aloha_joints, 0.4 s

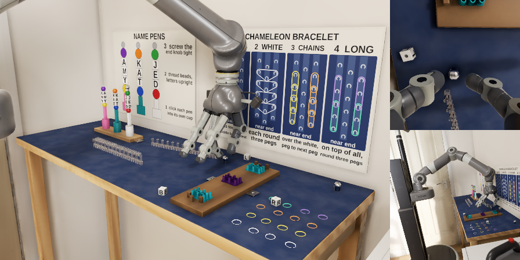R joints -7 58 -45 89 31 64 118, 620 -244 40, -1 0 -100, -99 17 1, 26, tips 0 -26 176, 30 124 157, 0 23 178, -30 122 159. Torso joints 761. Base. Camera -156 -706 336, 78 57 -26, 59 -81 0
[-0.114, 1.018, -0.790, 1.549, 0.538, 1.109, 2.055, 0.17, 0.000, -0.026, 0.176, 0.030, 0.124, 0.157, 0.000, 0.023, 0.178, -0.030, 0.122, 0.159, 0.761, 0.000, 0.000, 0.000]

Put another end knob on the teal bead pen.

[-0.118, 1.021, -0.790, 1.553, 0.548, 1.096, 2.057, 0.16, 0.000, -0.023, 0.176, 0.030, 0.125, 0.157, 0.000, 0.021, 0.178, -0.030, 0.125, 0.157, 0.761, 0.000, 0.000, 0.000]
